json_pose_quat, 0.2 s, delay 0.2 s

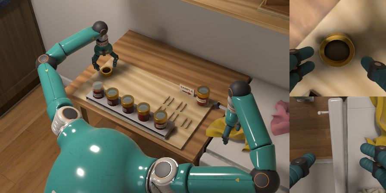R 379 -336 213, 0 0 -100, 100 0 0, 63, tips 0 -41 146, 12 40 146, -12 40 147. L 552 415 66, 1 0 -100, 68 -73 0, 66, tips 0 42 145, 12 -41 147, -12 -41 146. Base. Camera -513 -597 1383, 55 40 -73, 56 -83 -4
{"right": {"position": [0.379, -0.336, 0.213], "rotation": [0.001, -0.709, -0.706, 0.000], "gripper": 0.063, "thumb": [0.000, -0.041, 0.146], "index": [0.012, 0.040, 0.146], "middle": [-0.012, 0.040, 0.147]}, "left": {"position": [0.552, 0.415, 0.066], "rotation": [0.001, 0.930, 0.367, 0.003], "gripper": 0.066, "thumb": [0.000, 0.042, 0.145], "index": [0.012, -0.041, 0.147], "middle": [-0.012, -0.041, 0.146]}, "base": [0.000, 0.000, 0.000]}

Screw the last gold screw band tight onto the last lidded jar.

{"right": {"position": [0.379, -0.336, 0.212]}, "left": {"position": [0.554, 0.418, 0.055], "rotation": [0.001, 0.912, 0.411, 0.003], "gripper": 0.067, "thumb": [0.000, 0.042, 0.146], "index": [0.012, -0.042, 0.147], "middle": [-0.012, -0.042, 0.146]}}
